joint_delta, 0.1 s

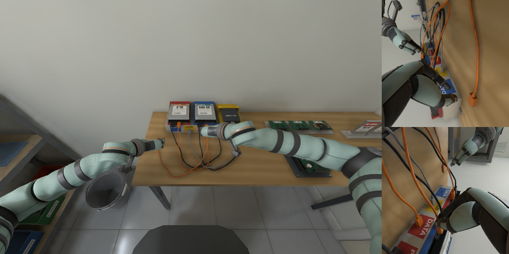R joints 61 55 -62 118 46 -50 0, 524 -71 912, 72 -3 -69, 5 100 1, 0, tips 13 32 105, 14 45 105, 6 37 57. L joints 31 56 -39 125 43 -48 -16, 491 148 873, 74 7 -67, -12 99 -4, 5, tips 13 -27 105, 13 -52 105, 5 -37 62. Torso joints 227. Base. Head 0 40. Camera 153 0 1349, 67 0 -74, 0 -100 0

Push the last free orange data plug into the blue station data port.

Rt500504499i500496499m500500500 L483491521520485448553501t500500500i499499501m500500500 B500500500
